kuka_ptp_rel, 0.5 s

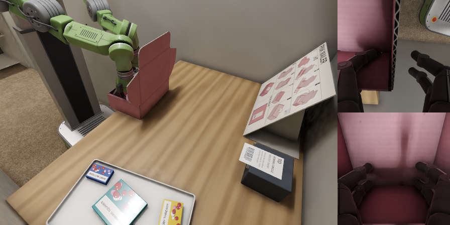R joints -19 32 29 21 30 -99 36, 605 -19 817, 1 0 -100, 97 22 1, 77, tips 19 -46 147, 18 47 147, -18 47 147, -18 -51 146. L joints -13 -13 64 42 28 -122 66, 479 167 827, -4 25 -97, -97 -22 -1, 60, tips 18 38 146, 18 -38 147, -18 -39 147, -18 38 147. Torso joints 747. Base. Camera 1096 -363 1318, -46 57 -68, 76 64 3

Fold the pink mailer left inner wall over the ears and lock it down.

R: PTP_REL {A1 0.02, A2 -0.24, A3 0.25, A4 0.11, A5 0.07, A6 -0.12, A7 0.03}
R: GRIP(39.4)
R: SET_thumb({thumb_x -0.1, thumb_y 13.8, thumb_z -1.4})
R: SET_index({index_x 0.0, index_y -18.7, index_z -1.6})
R: SET_middle({middle_x 0.0, middle_y -19.2, middle_z -1.9})
R: SET_ring({ring_x 0.0, ring_y 13.9, ring_z -1.9})
L: PTP_REL {A1 0.32, A2 -0.59, A3 0.20, A4 0.54, A5 0.54, A6 0.57, A7 -0.56}
L: SET_index({index_x 0.0, index_y 0.6, index_z -1.4})
